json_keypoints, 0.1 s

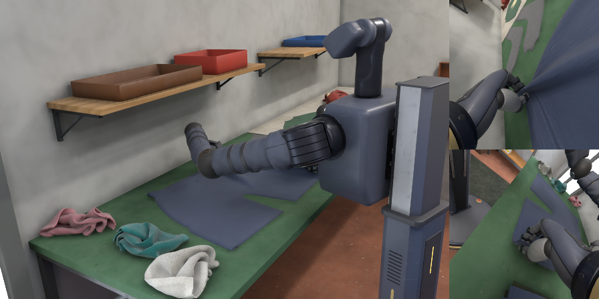R 382 -174 34, 1 0 -100, -22 97 0, 0, tips 17 44 122, 22 58 126, 5 57 125, -13 51 122, -28 53 109. L 732 93 22, 26 5 -96, -38 92 -6, 0, tips 19 -49 119, 19 -64 125, 4 -58 124, -12 -56 122, -27 -58 109. Base. Camera -635 1004 647, 76 -56 -32, -61 -79 -5
{"right": {"points": [381.3, -174.2, 153.7, 384.2, -183.4, 33.7, 379.8, -163.9, 33.8], "thumb": [17.2, 43.8, 122.1], "index": [22.2, 58.4, 125.8], "middle": [5.1, 57.2, 125.5], "ring": [-13.1, 51.1, 122.3], "little": [-27.9, 52.9, 109.5]}, "left": {"points": [701.0, 87.0, 137.8, 728.6, 101.8, 21.5, 736.1, 83.4, 22.7], "thumb": [19.2, -48.9, 119.2], "index": [18.5, -64.3, 125.4], "middle": [4.1, -58.3, 124.2], "ring": [-12.4, -56.0, 121.7], "little": [-27.3, -58.1, 109.1]}, "base": [0.0, 0.0, 0.000]}

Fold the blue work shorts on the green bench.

{"right": {"points": [378.5, -167.9, 171.8, 381.2, -177.3, 51.8, 376.8, -157.8, 51.9], "thumb": [21.1, 79.2, 99.8], "index": [19.1, 32.6, 113.5], "middle": [5.1, 44.0, 119.2], "ring": [-13.0, 50.3, 122.0], "little": [-27.8, 52.9, 109.5]}, "left": {"points": [699.4, 93.0, 151.9, 726.9, 107.9, 35.6, 734.5, 89.4, 36.8], "thumb": [21.1, -75.9, 101.7], "index": [19.8, -37.3, 114.4], "middle": [4.9, -48.1, 119.5], "ring": [-12.4, -55.9, 121.7]}}
